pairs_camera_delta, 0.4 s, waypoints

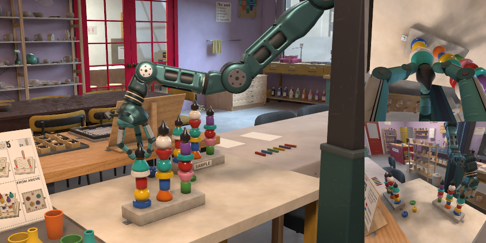R -129 95 1303, 16 95 28, 84 -28 46, 32, tips 0 -24 152, 21 12 153, -21 12 153. Base. Camera 549, -1 -98 -19

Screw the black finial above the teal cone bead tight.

position x=+1 y=+1 z=-1 rotation rx=-1.1 ry=-51.5 rz=-10.3 grip=+11 thumb thumb_x=+0 thumb_y=-5 thumb_z=+0 index index_x=+4 index_y=+2 index_z=-1 middle middle_x=-5 middle_y=+3 middle_z=-1 | base forward=+0 left=+0 turn_left=+0.0
